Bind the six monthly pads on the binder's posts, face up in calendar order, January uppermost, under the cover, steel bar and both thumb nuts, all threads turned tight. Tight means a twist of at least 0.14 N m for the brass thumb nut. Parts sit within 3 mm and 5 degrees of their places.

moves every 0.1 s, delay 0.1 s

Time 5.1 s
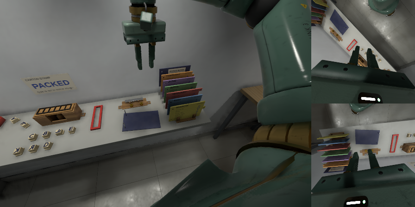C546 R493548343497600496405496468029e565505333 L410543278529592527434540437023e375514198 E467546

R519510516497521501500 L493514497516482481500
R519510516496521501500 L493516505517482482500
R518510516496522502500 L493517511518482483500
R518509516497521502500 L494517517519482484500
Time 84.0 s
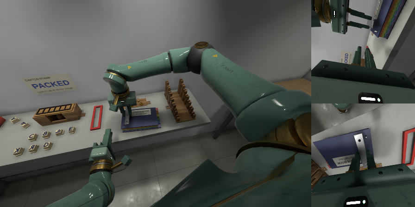C546 R466610341500600499401500487019e536538339 L450606315484510598500599490012e398587226 E467546

R495501499
R495501499
R495501499
R495501498
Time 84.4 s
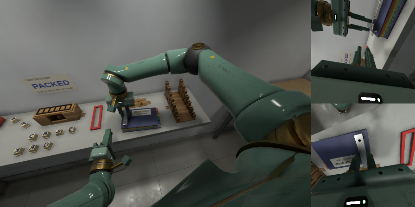C546 R464611341500600499401500487019e534539339 L450606315484510598500599490012e398587226 E467546

R496501498
R497501499
R498503500501501500500
R498504500
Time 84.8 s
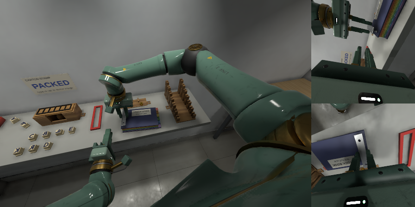C546 R462612340500600499401500487019e532539339 L450606315484510598500599490012e398587226 E467546

R499504499
R500504499
R500505499
R500505500
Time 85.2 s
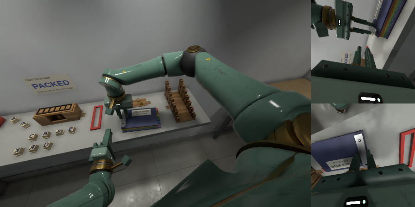C546 R461614340500600500401500488019e531540338 L450606315484510598500599490012e398587226 E467546

R500505500
R500505499
R500503499
R500499500
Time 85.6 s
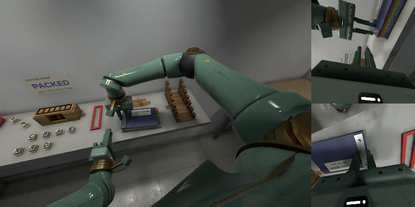C546 R461616340500600500401500488019e531542338 L450606315484510598500599490012e398587226 E467546

hold
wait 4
R500500499500500500513
hold
R500499499
